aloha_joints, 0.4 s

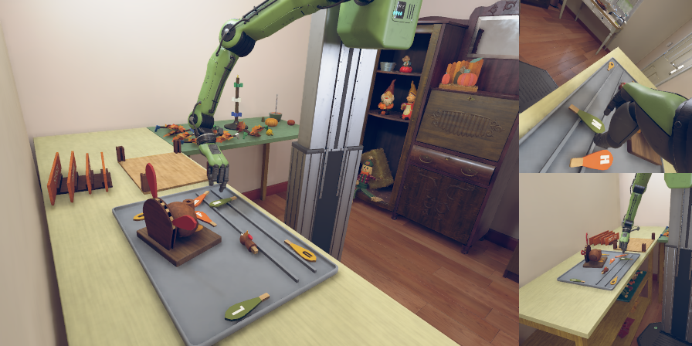R joints -60 37 55 45 17, -74 -458 77, 5 -11 -99, 95 32 1, 26, tips 15 18 125, 15 75 126, 6 43 75, -10 40 67. Torso joints 931. Base. Camera 810 -698 495, -85 38 -37, 39 92 6
[-1.054, 0.638, 0.960, 0.782, 0.303, 0.28, 0.015, 0.018, 0.125, 0.015, 0.075, 0.126, 0.006, 0.043, 0.075, -0.010, 0.040, 0.067, 0.931, 0.000, 0.000, 0.000]

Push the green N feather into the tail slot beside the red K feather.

[-1.055, 0.638, 0.962, 0.780, 0.303, 0.27, 0.015, 0.018, 0.125, 0.015, 0.076, 0.126, 0.006, 0.043, 0.075, -0.010, 0.039, 0.066, 0.931, 0.000, 0.000, 0.044]
